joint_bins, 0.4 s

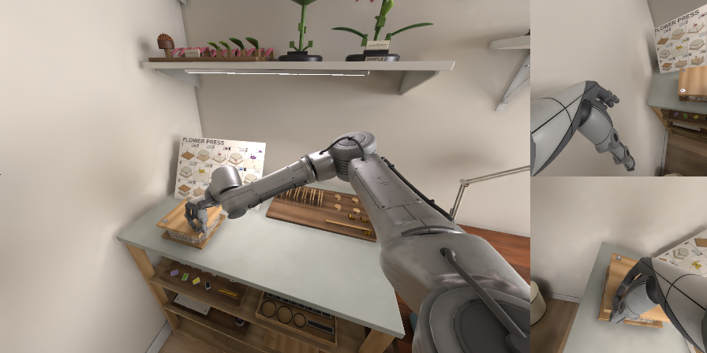R joints 83 53 -92 112 57 -38 69, 654 -42 79, -11 19 -98, 87 49 0, 3, tips 17 37 123, 19 65 123, 7 48 72, -11 45 64. L joints 101 84 -71 97 -89 79 -142, 604 302 379, 0 0 -100, -100 0 0, 104, tips 9 10 133, 25 -112 135, 6 -113 135, -11 -113 131. Torso joints 686. Base. Head -27 30. Camera 137 -40 559, 77 -39 -51, -45 -89 0

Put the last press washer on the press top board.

127 128 128 128 128 128 128 0 128 128 128 128 128 128 128 128 128 128 128 128 128 128 128 128 128 128 128 255 128 128 128 128 128 128 128 128 128 128 128 128 128 128 128 128 128 128
